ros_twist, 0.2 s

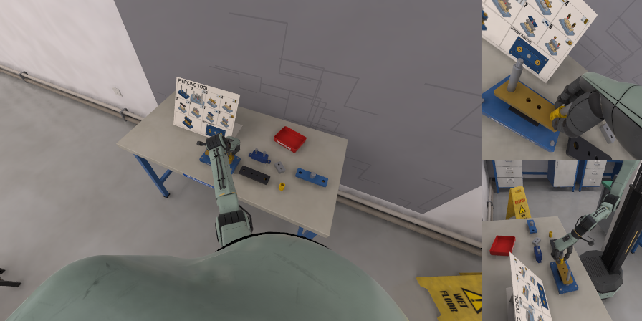R 616 401 890, 0 0 -100, 100 7 0, 19, tips 20 37 148, 32 74 150, 8 76 149, -13 49 76. Base. Camera 93 36 1713, 51 29 -81, 49 -87 0

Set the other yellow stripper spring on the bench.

twist: {linear: {x: -0.003, y: 0.000, z: 0.042}, angular: {x: 0.00, y: 0.00, z: 0.00}}
gripper: {position: 0.004}
thumb: {thumb_x: 0.000, thumb_y: 0.000, thumb_z: 0.000}
index: {index_x: 0.000, index_y: 0.000, index_z: 0.000}
middle: {middle_x: 0.000, middle_y: 0.000, middle_z: 0.000}
ring: {ring_x: 0.000, ring_y: 0.000, ring_z: -0.009}
cmd_vel: {linear: {x: 0.000, y: 0.000}, angular: {z: 0.00}}
